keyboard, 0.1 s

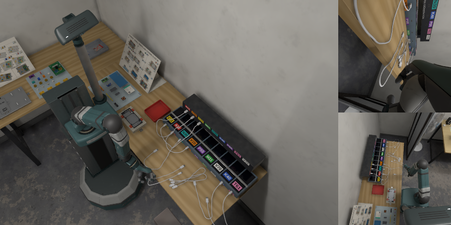R -187 1673 625, 9 72 -69, 99 0 13, 20, tips 17 23 107, 17 72 108, 6 43 74. Base. Camera 1703, -2 82 57, 100 3 0

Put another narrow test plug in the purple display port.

> d1 r7 w1 x1
